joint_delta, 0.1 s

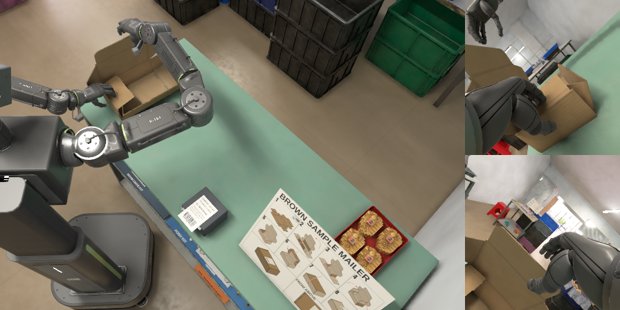R joints 102 73 -94 104 118 -38 -26, 552 -244 1106, 28 30 -91, 62 67 41, 50, tips 12 8 104, 18 71 106, 3 71 105, -10 71 102, -23 72 92. L joints 82 16 -114 109 -1 -43 94, 452 -133 884, 28 -34 -90, -56 70 -44, 40, tips 12 -13 105, 18 -66 105, 4 -65 105, -11 -66 102, -23 -68 92. Torso joints 713. Base. Camera -458 -537 2084, 48 -5 -88, -4 -100 4

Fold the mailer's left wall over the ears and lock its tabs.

R484583522525551462427499t500500500i500500500m500500500r500500500l500500500 L500497494494511504499485t500500500i500500500m500512498r500500500l500500500 B500500500
